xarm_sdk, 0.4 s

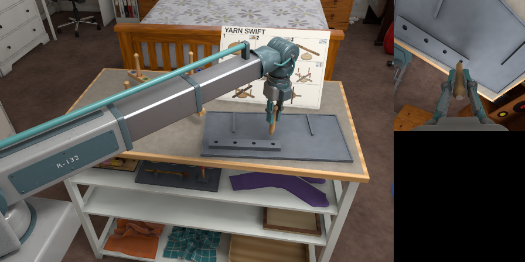R 599 -593 133, 0 0 -100, 64 -77 0, 15. Base. Camera -293 -534 778, 76 17 -62, 18 -98 -4
arm.set_servo_cartesian([598.9, -593.2, 132.9, -179.8, -0.1, 39.9])
arm.set_gripper_position(129)
base.move(0.0, 0.0, 0.0)

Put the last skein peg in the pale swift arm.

arm.set_servo_cartesian([640.6, -488.2, 158.3, -179.8, 0.0, 39.9])
arm.set_gripper_position(8)
